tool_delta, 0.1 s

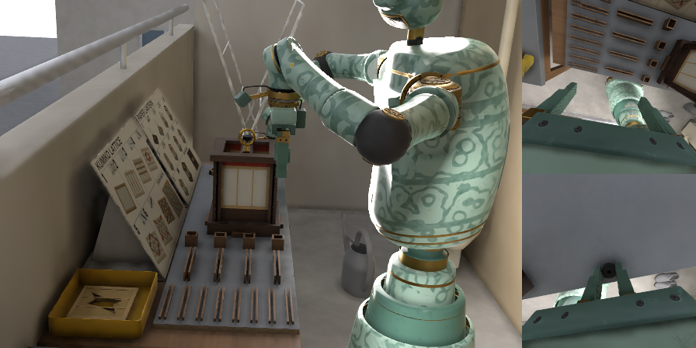R 64 617 1822, -1 100 0, 0 0 100, 23. L 56 371 1238, 0 100 0, -1 0 100, 110. Base. Camera 1415, 1 31 95, 100 -4 0

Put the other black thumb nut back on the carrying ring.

R500500462500500489496 L500500500 B500500500
